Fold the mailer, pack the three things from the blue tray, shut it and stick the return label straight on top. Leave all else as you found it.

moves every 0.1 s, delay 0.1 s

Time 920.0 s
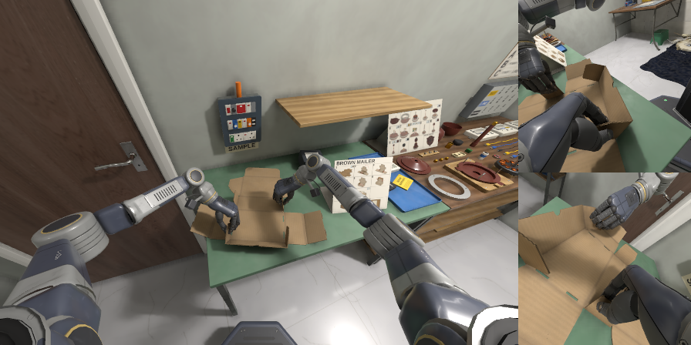C543 R526655364500600500400500499000t515539624i517552625m505552624r487550622l471551609e580602297 L471653331501594465400501500000t516461624i519449625m505448624r487447622l472450609e400591292 E500543

L498517504516499502500
L499514502517499502500e488503486
L499512501517499501500t504471486r500504498l500499500e487503484
L499511500512499500500e492505488
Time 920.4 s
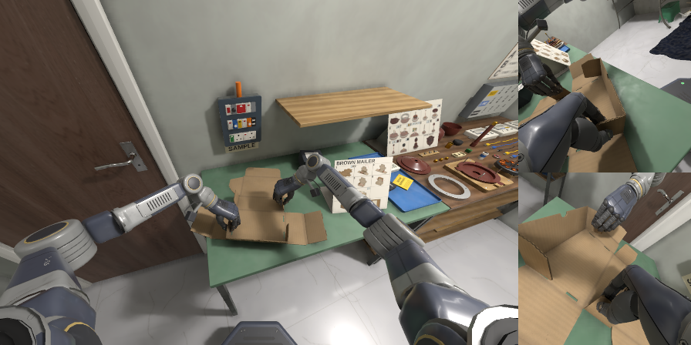C543 R526655364500600500400500499000t514539624i517552625m505552624r487550622l471551609e580602297 L471656334500599487400500500000t515461624i517449625m504448625r487447622l473451609e396592287 E500543

hold
hold
Rt503528487i503484493m500497499r501494497
hold
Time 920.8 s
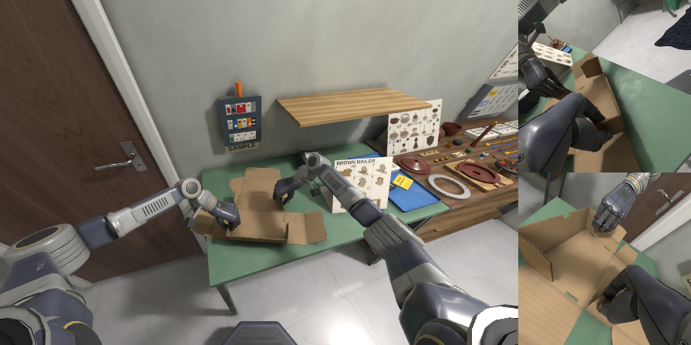C543 R526655364500600500400500499000t515539624i517552625m505552624r487550622l471551609e580602297 L471656334501600494400501499000t515461624i517449625m504448625r487446622l473450609e394592285 E500543

R500500498501501500500 L499508500501500501500
R503499497504503500500 L500508504501502501500
R506499495507505501500 L502508509502504501500
R508499494509506501500 L503507512502505500500
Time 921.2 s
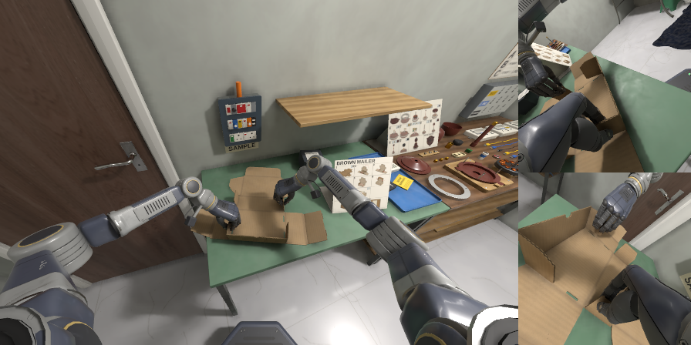C543 R527655363501600504400501501000t514539624i517552625m504552625r487550622l471551609e582603295 L472657336500600494400500502000t515461624i517449625m504447625r487447622l473450609e395592286 E500543

R507499493511506500500e518512478 L502507511502505500500
R503499491514504500500 L500506507
R499499489518501500500 L499506502
R498500487519500499500 Lt503472487m500507496r501505498l500501500
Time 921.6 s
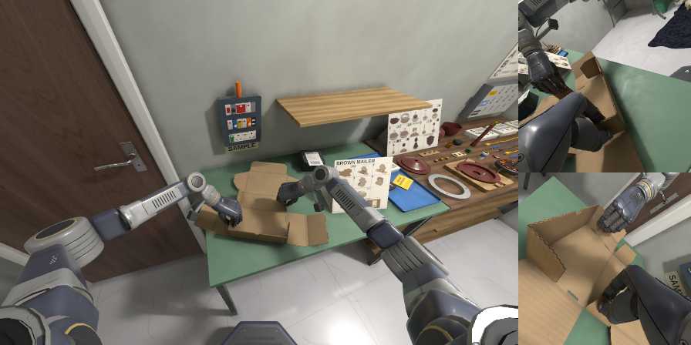C543 R529655361502597522400500507000t514539624i517552625m504552625r486550622l470551609e589609285 L473657339500600495400501508000t516461624i517449625m504447625r487447622l473450609e398592289 E500543

R497501487519500499500
R497503487520500499500
R497504487520500500500
R496504487519500500500m500496498r502492496l501500500e494523460
